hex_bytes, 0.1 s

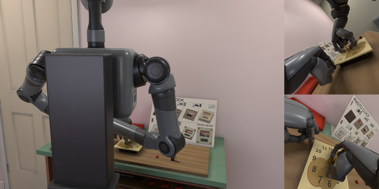R -54 534 1202, 0 100 0, 64 0 77, 10, tips 17 27 107, 25 64 109, 6 44 70, -13 41 62. L -121 533 1282, 61 79 8, -78 62 -10, 0, tips 23 -44 81, 23 -46 124, 6 -44 75, -13 -40 67. Base. Camera 1406, 0 21 98, 100 -1 0

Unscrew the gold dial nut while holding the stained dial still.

80B8168097FE7FC579FFF8008008008007F37FA8008017E87FF8017E8800800800800800800FFF800800800800800800800800800800800800800800800
